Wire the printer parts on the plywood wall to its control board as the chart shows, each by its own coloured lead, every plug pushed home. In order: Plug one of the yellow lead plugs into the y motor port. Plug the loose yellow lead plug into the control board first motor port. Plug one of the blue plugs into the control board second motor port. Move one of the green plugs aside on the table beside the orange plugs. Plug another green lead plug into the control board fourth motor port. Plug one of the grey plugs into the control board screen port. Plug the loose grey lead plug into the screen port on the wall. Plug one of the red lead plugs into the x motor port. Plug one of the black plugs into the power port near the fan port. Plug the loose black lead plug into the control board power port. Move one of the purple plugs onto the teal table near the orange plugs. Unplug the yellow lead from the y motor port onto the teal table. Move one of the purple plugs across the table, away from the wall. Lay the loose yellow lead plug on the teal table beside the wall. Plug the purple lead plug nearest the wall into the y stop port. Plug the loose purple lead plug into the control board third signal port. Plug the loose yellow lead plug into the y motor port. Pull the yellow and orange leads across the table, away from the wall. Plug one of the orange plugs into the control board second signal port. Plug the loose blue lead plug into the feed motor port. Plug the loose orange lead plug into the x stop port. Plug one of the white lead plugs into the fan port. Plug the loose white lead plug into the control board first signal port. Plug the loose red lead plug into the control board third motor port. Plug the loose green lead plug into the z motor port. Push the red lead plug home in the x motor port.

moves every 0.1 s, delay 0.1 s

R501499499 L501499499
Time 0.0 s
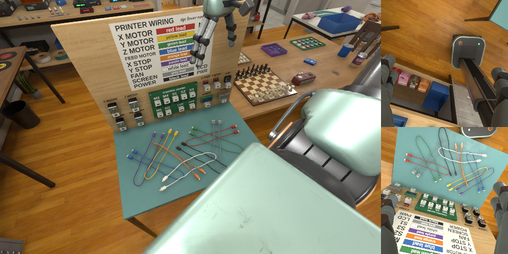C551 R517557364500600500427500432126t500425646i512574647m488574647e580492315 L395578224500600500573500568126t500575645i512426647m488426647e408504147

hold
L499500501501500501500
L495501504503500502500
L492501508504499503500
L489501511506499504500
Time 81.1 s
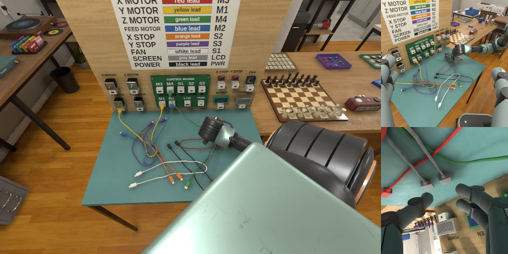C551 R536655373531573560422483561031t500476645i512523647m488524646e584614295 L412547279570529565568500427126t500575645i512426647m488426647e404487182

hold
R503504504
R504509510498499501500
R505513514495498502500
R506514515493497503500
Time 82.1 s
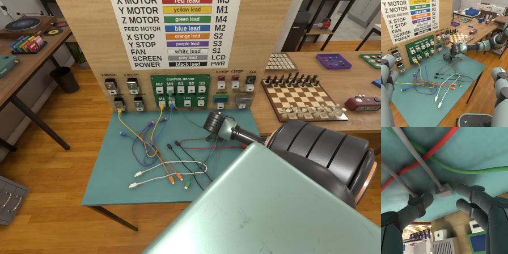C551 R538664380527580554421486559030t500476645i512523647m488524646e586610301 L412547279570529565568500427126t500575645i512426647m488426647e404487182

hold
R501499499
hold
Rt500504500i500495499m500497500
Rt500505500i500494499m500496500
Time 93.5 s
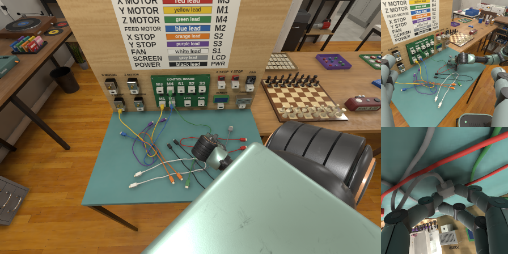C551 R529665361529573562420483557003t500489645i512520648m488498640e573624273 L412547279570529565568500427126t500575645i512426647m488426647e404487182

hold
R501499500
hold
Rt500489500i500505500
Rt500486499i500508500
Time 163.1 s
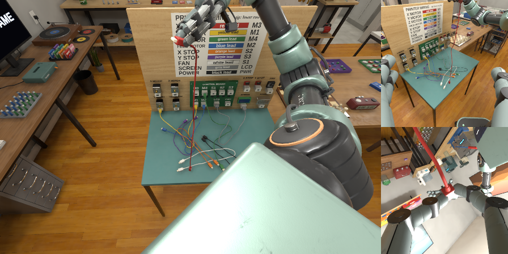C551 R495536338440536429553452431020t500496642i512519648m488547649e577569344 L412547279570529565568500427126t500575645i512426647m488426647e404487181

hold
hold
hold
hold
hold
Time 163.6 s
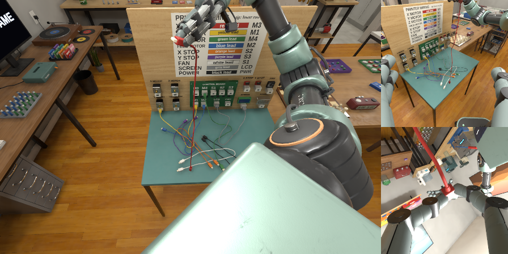C551 R495536338440536429553452431020t500496642i512519648m488547649e577569344 L412547279570529565568500427126t500575645i512426647m488426647e404487181

hold
hold
hold
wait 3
R498510497501499498500
R495523496503499495500
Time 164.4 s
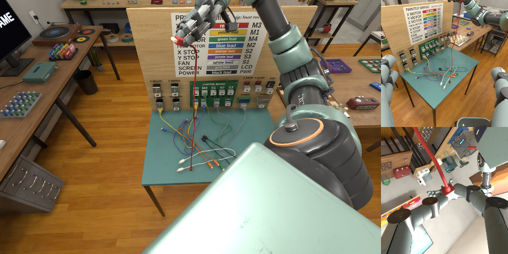C551 R495536338440536429553452431020t500496642i512519648m488547649e577569344 L412547279570529565568500427126t500575645i512426647m488426647e404487181

R490535496504498492500
R486541496505499491500
R483545496505500492500
R481546496505501492500
R479545496504503493500
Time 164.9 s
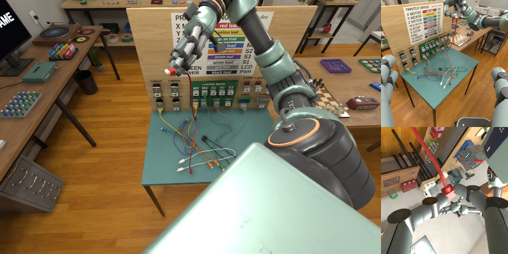C551 R490555337446548430549450428020t500496642i512519648m488547649e571578343 L412547279570529565568500427126t500575645i512426647m488426647e404487181

R478542496504505494500
R477542498504507494500
R477543500503509493500
R479543504503512492500
R481543508503514491500
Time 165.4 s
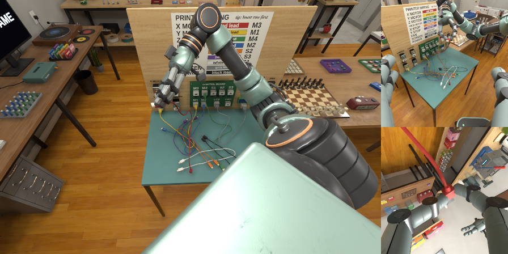C551 R477579337447558438535449422020t500496642i512519648m488547649e561594339 L412547279570529565568500427126t500575645i512426647m488426647e404487181

R485543513504515490500
R490542518504517488500
R496540523504519487500
R500538526503520486500
R503536530503521485500
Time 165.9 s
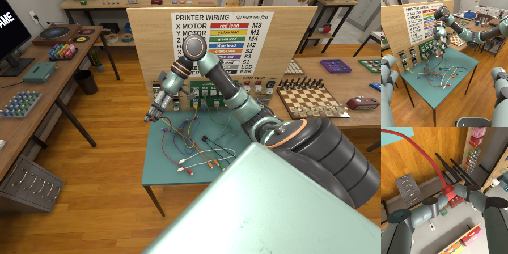C551 R470602346445572458501450413020t500496642i512519648m488547649e557604332 L412547279570529565568500427126t500575645i512426647m488426647e404487181

R506534533503523485500
R508531535502525486500
R508530537502526487500
R507529538502527489500
R504529538501529491500
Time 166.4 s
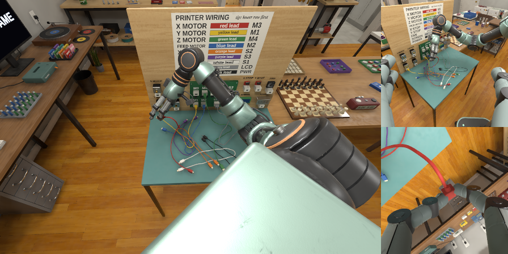C551 R473621364452586482454458422020t500496642i512519648m488547649e554608329 L412547279570529565568500427126t500575645i512426647m488426647e404488181

R500529537501530493500
R495530536501530496500
R489530536501530499500
R485530535502530501500
R481529534504530503500
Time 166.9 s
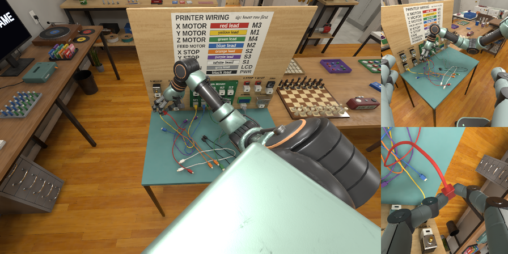C551 R472637385459591506417465457020t500496642i512519648m488547649e546612326 L412547279570529565568500427126t500575645i512426647m488426647e404487181

R478527534505529504500
R477524534507527505500
R478521536511525506500
R482518539514523506500
R486514541517521505500
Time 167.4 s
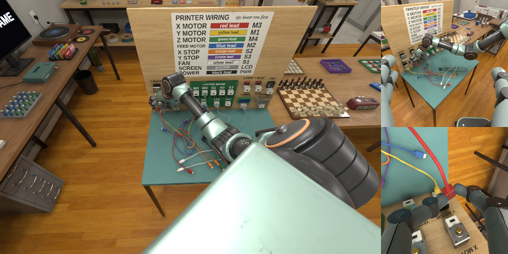C551 R462652404463586534408461499020t500496642i512519648m488547649e531615322 L412547279570529565568500427126t500575645i512426647m488426647e404487181

R490510538517517504500
R493506529516511503500
R496501516510506502500
hold
R500497500
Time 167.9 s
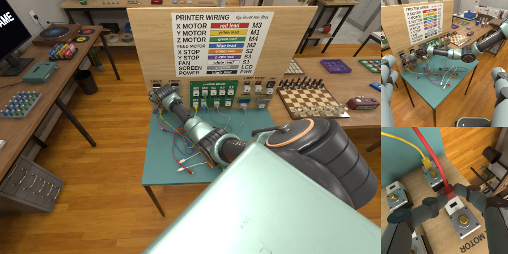C551 R457657422471572563412454512020t500496642i512519648m488547649e521613321 L412547279570529565568500427126t500575645i512426647m488426647e405488181

hold
hold
hold
R501499500
R501498501
hold
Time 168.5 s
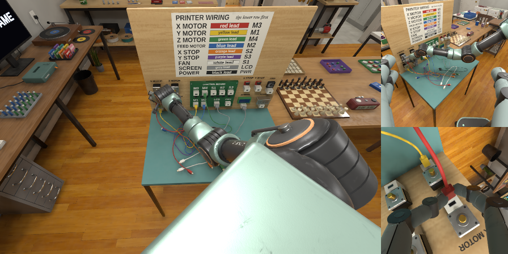C551 R457657422471572563412454512020t500496642i512519648m488547649e521613321 L412547279570529565568500427126t500575645i512426647m488426647e404488181

hold
hold
Rm500510497
hold
hold
hold
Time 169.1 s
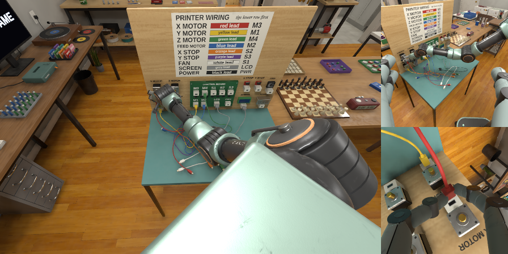C551 R457657422471572564412454512024t500496642i512519648m488556647e521613321 L412547279570529565568500427126t500575645i512426647m488426647e404488181

hold
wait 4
R502499504501499502500
R503499509502498504500
R503498511502497504500
R502498511501498503500
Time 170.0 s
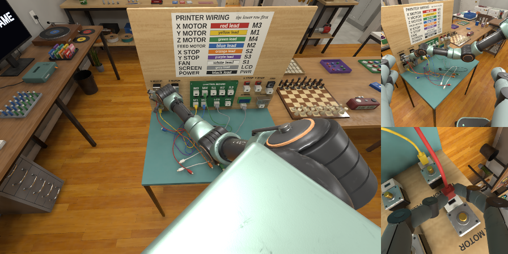C551 R457657424468570564413451510025t500496642i512519648m488557647e522612322 L412547279570529565568500427126t500575645i512426647m488426647e404488181

R501498509501499502500
R501499506
R501499504
R501498504
R501498505
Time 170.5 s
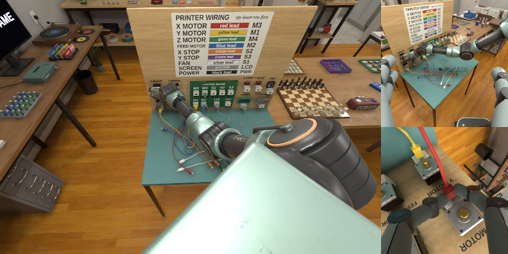C551 R457657429465568564415449508025t500497642i512519648m488557647e522610325 L412547279570529565568500427126t500575645i512426647m488426647e404488181

R501499507
R501500509
R501500510
R501500510
R501500511
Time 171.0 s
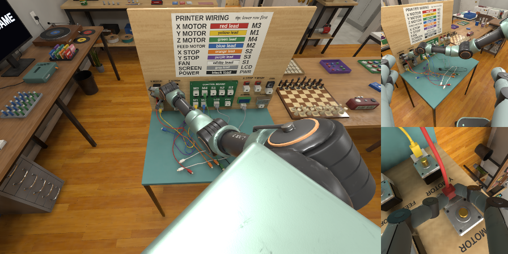C551 R457657431465568564415449508024t500497641i512520648m488557647e520608328 L412547279570529565568500427126t500575645i512426647m488426647e404488183

R501500508
hold
R501499504
R501498501
R501499500
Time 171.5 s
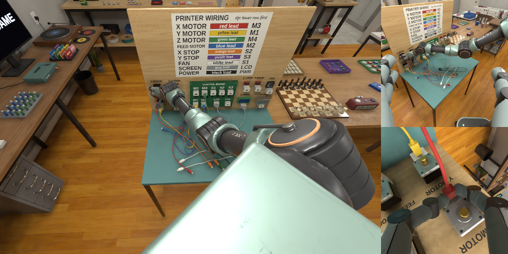C551 R457657432465568564414449508024t500497641i512520648m488557647e520607329 L412547279570529565568500427126t500575645i512426647m488426647e404488183

hold
hold
hold
Rt500501499i500489496
Rt500483501i500507500
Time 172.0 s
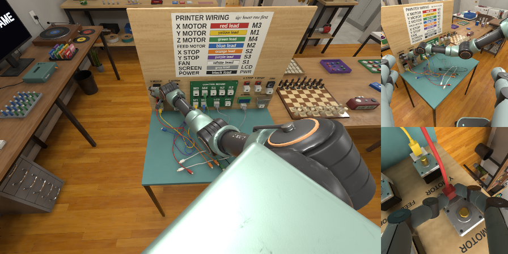C551 R457657431465568564415449508024t500497641i512520648m488557647e521608327 L412547279570529565568500427126t500575645i512426647m488426647e404488182

Rt500485500i500510500
R502499501t500485500i500512500
Rt500493501i500506500
Rt500499503i500498499
Rt500502503i500495498
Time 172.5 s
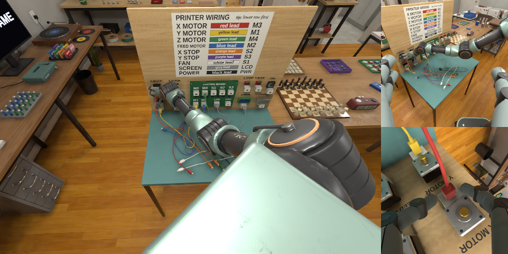C551 R457657431465568564415449508046t500481642i512530648m488557647e521608326 L412547279570529565568500427126t500575645i512426647m488426647e404487181

Ri500495498
Rt500502501i500497499
Rt500501501
hold
hold
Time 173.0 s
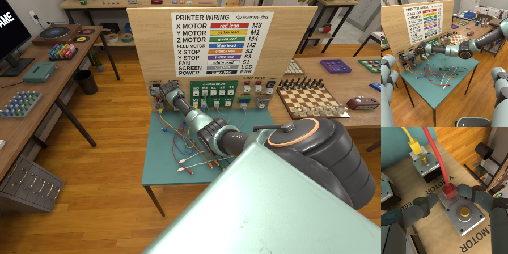C551 R457657431465568564415449508041t500483645i512525647m488557647e521608327 L412547279570529565568500427126t500575645i512426647m488426647e404488181

R501493491t500497500i500496500m500496500
R503488483i500495500m500488500
R511483474500498498500t500497500m500488500
R521480469501495497500m500488500
R536482468501492495500m500488500
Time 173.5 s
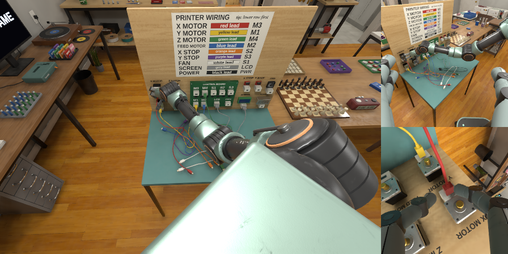C551 R460651423465569564413450506037t500480645i512520647m488547646e526613322 L412547279570529565568500427126t500575645i512426647m488426647e405488181

R548487469501490494500m500488500
R555494470501489494500m500488500
R556502470502489494500m500488500
R556509470502490494500m500488500
R555515471502490495500m500488500
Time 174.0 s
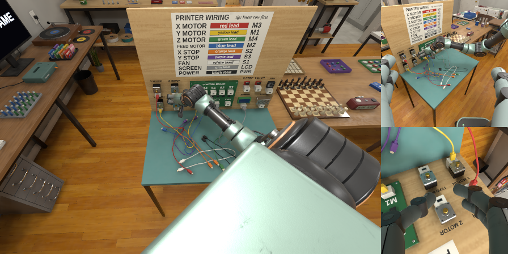C551 R485648407462571560409460489028t500480645i512520647m488530647e557617315 L412547279570529565568500427126t500575645i512426647m488426647e404488181

R552520473502490495500t500503499i500497499m500500499
R550525473502491495500t500507498i500494499m500499499
R548529474502491495500t500501500i500499500m500499500
R546533475502491495500t500502500i500498500m500494500
R544537477502491495500t500496501i500503501m500495501
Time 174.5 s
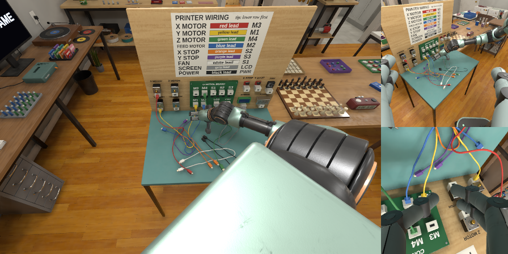C551 R511661393458572556409469472020t500483644i512517646m488524646e592600311 L412547279570529565568500427126t500575645i512426647m488426647e404488182

R542540478503491495500
R536540481504490495500
R528537485504490495500
R515529493502493496500
R504520499501496498500
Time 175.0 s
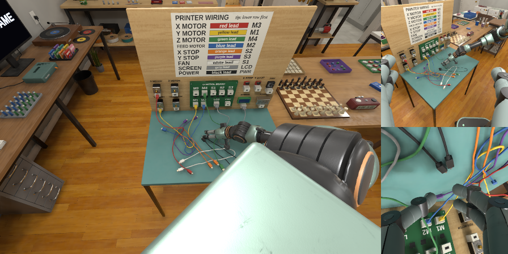C551 R529682384456573553413479455022t500480645i512519647m488520647e600595304 L412547279570529565568500427126t500575645i512426647m488426647e404487182

R498509502
hold
hold
R500499498
R500500499
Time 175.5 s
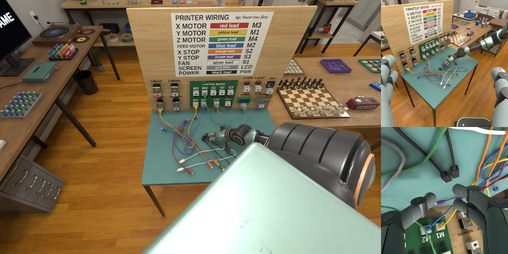C551 R529686384455573552414480453022t500480645i512519647m488520647e597600301 L412547279570529565568500427126t500575645i512426647m488426647e404487182

R500505502
R501510505
R501513506
R500514505500499500500
R499515504500498500500
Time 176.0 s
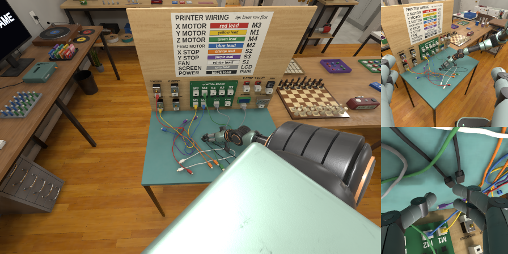C551 R529690386455573552414480453022t500480645i512519647m488520647e594604300 L412547279570529565568500427126t500575645i512426647m488426647e404487182

R498514502500497500500
R495510497501497499500
R492505495501497499500
R490502499
R489500505i500501500
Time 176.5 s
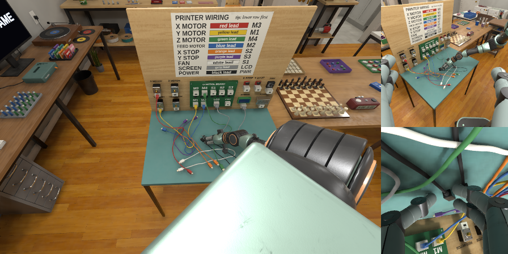C551 R526696386453573550416481449022t500480645i512519647m488520647e588610299 L412547279570529565568500427126t500575645i512426647m488426647e404488182

R491500507
R495500507t500499501
hold
R500500501t500498501
hold
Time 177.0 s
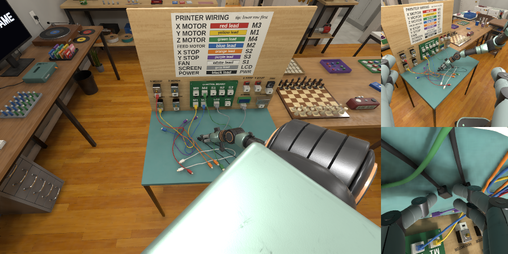C551 R523696390453573550416481449021t500481645i512519647m488520647e584612301 L412547279570529565568500427126t500575645i512426647m488426647e404487182

Rt500497501
hold
Rt500503501i500496500m500495500
Rt500504500i500495500
Rt500505500i500495500m500494500
Rt500506500i500494500m500494500
Rt500505500m500494500
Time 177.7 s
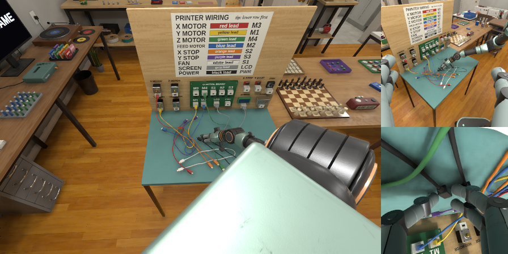C551 R523696390453573550416481449015t500484646i512517647m488515647e584613301 L412547279570529565568500427126t500575645i512426647m488426647e404488182

Rt500505500i500494500m500494500
Rt500505500i500493500m500494500
Rt500500499i500498499m500494500
Rt500511494i500489495m500492496
Rt500522488i500480491m500485492
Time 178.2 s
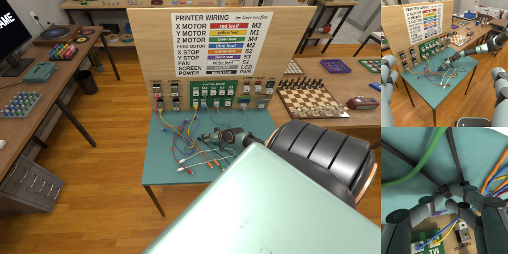C551 R523696390453573550416481449005t500489646i512515648m488507647e584612301 L412547279570529565568500427126t500575645i512426647m488426647e404488182

Rt500529482i500473486m500480487
Rt500525484i500472486m500484490
Rt500524485i500471486
Rt500523486
hold
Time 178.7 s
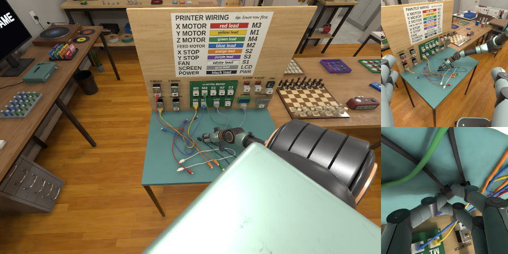C551 R523696390453573550416481449000t500494643i512516647m488498642e584612301 L412547279570529565568500427126t500575645i512426647m488426647e404487182

Rm500499496
hold
Rm500498497
Ri500470485
hold
Rt500521487i500469485
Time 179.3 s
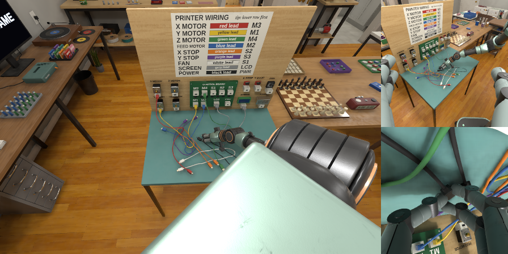C551 R523696390453573550416481449000t500496643i512517647m488502642e584612301 L412547279570529565568500427126t500575645i512426647m488426647e404487182

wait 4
R502488498499501500500
R505476496499502501500
R513472491498506502500
R522477485496510504500
R528482486496511505500
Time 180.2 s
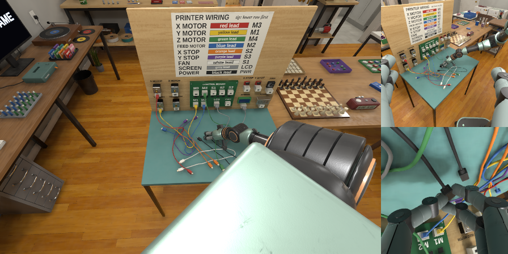C551 R527688387455573551414478454000t500496643i512517648m488502642e592606301 L412547279570529565568500427126t500575645i512426647m488426647e404487181

R531485491496512505500
R533487502495513506500
R537485519494515507500
R537485530495515507500
R529488530497512506500
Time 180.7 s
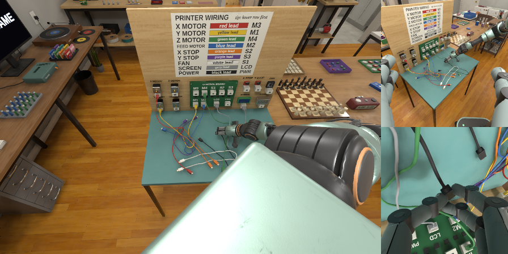C551 R544680390459574554409466478000t500496643i512517648m488502642e603587308 L412547279570529565568500427126t500575645i512426647m488426647e404488182

R519492524498509504500
R516493525498508503500
R515493527498508504500
R513494526499509505500
R511496522498511505500
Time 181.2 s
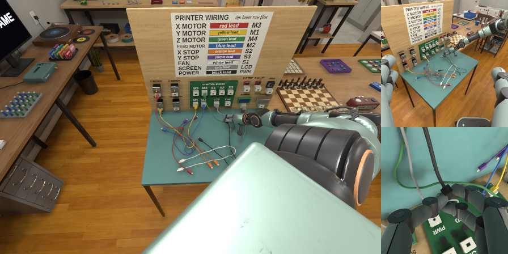C551 R555676406463573558410457497000t500496643i512517648m488502642e601584314 L412547279570529565568500427126t500575645i512426647m488426647e404488182

R508497516498510505500
R505497508499506503500
R502498501
hold
hold
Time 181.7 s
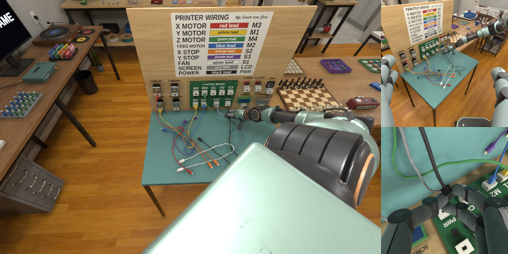C551 R557675410465572560412453506000t500496643i512517648m488502642e600586315 L412547279570529565568500427126t500575645i512426647m488426647e404487182

hold
hold
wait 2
B500494494
B502481481
B503465466
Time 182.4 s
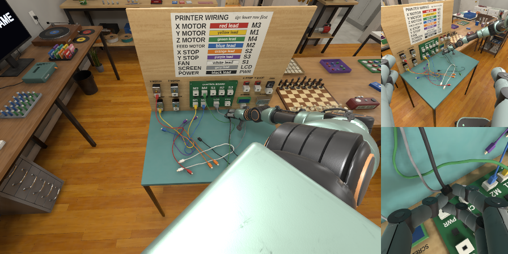C551 R557675410466572560412453506000t500496642i512517648m488502642e600586315 L412547279570529565568500427126t500575645i512426647m488426647e404488182

B503453454
B503447449
B503448450
R502499500500500501500 B503460461
B502476475
